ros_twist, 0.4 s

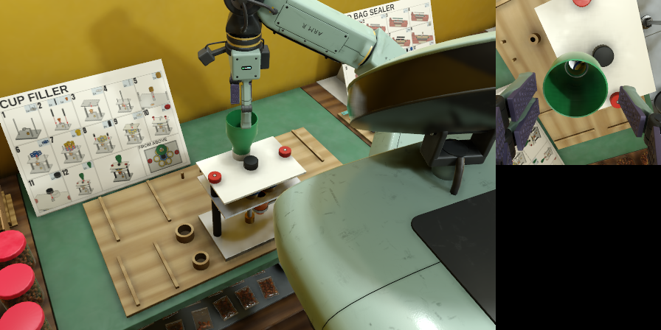R 614 51 330, 0 0 -100, -97 26 0, 77. Base. Camera -91 338 864, 68 -29 -67, -38 -93 2

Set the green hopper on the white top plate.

twist: {linear: {x: -0.168, y: -0.059, z: 0.019}, angular: {x: 0.00, y: 0.00, z: 0.00}}
gripper: {position: 0.077}
cmd_vel: {linear: {x: 0.000, y: 0.000}, angular: {z: 0.000}}
